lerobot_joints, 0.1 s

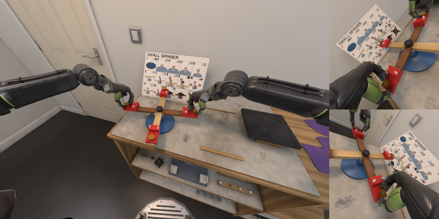R joints 99 49 -95 110 78 -57 32, 500 -125 134, 0 0 -100, 82 57 0, 24, tips 15 27 124, 23 67 125, 6 67 125, -10 40 66, -22 39 60. L joints 107 57 -106 98 97 -49 3, 535 230 132, 0 -1 -100, -80 60 0, 32, tips 15 -23 124, 24 -70 125, 6 -70 125, -10 -40 66, -22 -39 59. Torso joints 376. Base. Head 3 44. Camera 105 5 509, 72 4 -69, 5 -100 0
{"right_j1.pos": 99.2, "right_j2.pos": 48.7, "right_j3.pos": -94.7, "right_j4.pos": 110.1, "right_j5.pos": 77.9, "right_j6.pos": -57.4, "right_j7.pos": 32.0, "right_grip.pos": 26, "right_thumb_x.pos": 15.0, "right_thumb_y.pos": 27.3, "right_thumb_z.pos": 124.3, "right_index_x.pos": 23.5, "right_index_y.pos": 67.1, "right_index_z.pos": 125.1, "right_middle_x.pos": 5.9, "right_middle_y.pos": 66.5, "right_middle_z.pos": 124.9, "right_ring_x.pos": -9.9, "right_ring_y.pos": 40.2, "right_ring_z.pos": 65.9, "right_little_x.pos": -21.6, "right_little_y.pos": 39.4, "right_little_z.pos": 59.6, "left_j1.pos": 106.7, "left_j2.pos": 57.5, "left_j3.pos": -106.3, "left_j4.pos": 98.5, "left_j5.pos": 96.8, "left_j6.pos": -49.5, "left_j7.pos": 3.2, "left_grip.pos": 33, "left_thumb_x.pos": 15.5, "left_thumb_y.pos": -23.4, "left_thumb_z.pos": 124.3, "left_index_x.pos": 23.8, "left_index_y.pos": -70.3, "left_index_z.pos": 125.5, "left_middle_x.pos": 6.3, "left_middle_y.pos": -70.4, "left_middle_z.pos": 125.1, "left_ring_x.pos": -9.7, "left_ring_y.pos": -40.5, "left_ring_z.pos": 65.9, "left_little_x.pos": -21.6, "left_little_y.pos": -39.4, "left_little_z.pos": 59.1, "t1.pos": 376.2, "forward.pos": 0.0, "left.pos": 0.0, "turn_left.pos": 0.0, "pan.pos": 3.0, "tilt.pos": 43.5}

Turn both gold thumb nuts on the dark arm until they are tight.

{"right_j1.pos": 99.3, "right_j2.pos": 48.5, "right_j3.pos": -94.8, "right_j4.pos": 110.4, "right_j5.pos": 76.9, "right_j6.pos": -57.9, "right_j7.pos": 34.1, "right_grip.pos": 18, "right_thumb_x.pos": 14.9, "right_thumb_y.pos": 31.2, "right_thumb_z.pos": 124.3, "right_index_x.pos": 23.5, "right_index_y.pos": 63.2, "right_index_z.pos": 125.1, "right_middle_x.pos": 5.9, "right_middle_y.pos": 62.6, "right_middle_z.pos": 124.9, "right_ring_x.pos": -10.0, "right_ring_y.pos": 40.0, "right_ring_z.pos": 65.4, "right_little_x.pos": -21.4, "right_little_y.pos": 39.5, "right_little_z.pos": 59.7, "left_j1.pos": 106.7, "left_j2.pos": 57.5, "left_j3.pos": -106.3, "left_j4.pos": 98.5, "left_j5.pos": 96.8, "left_j6.pos": -49.5, "left_j7.pos": 3.2, "left_grip.pos": 33, "left_thumb_x.pos": 15.3, "left_thumb_y.pos": -23.5, "left_thumb_z.pos": 124.3, "left_index_x.pos": 24.0, "left_index_y.pos": -71.1, "left_index_z.pos": 125.5, "left_middle_x.pos": 6.1, "left_middle_y.pos": -70.3, "left_middle_z.pos": 125.0, "left_ring_x.pos": -9.8, "left_ring_y.pos": -40.5, "left_ring_z.pos": 66.1, "left_little_x.pos": -21.2, "left_little_y.pos": -39.3, "left_little_z.pos": 58.7, "t1.pos": 376.2, "forward.pos": -0.1, "left.pos": 0.1, "turn_left.pos": 0.0, "pan.pos": 3.1, "tilt.pos": 43.5}
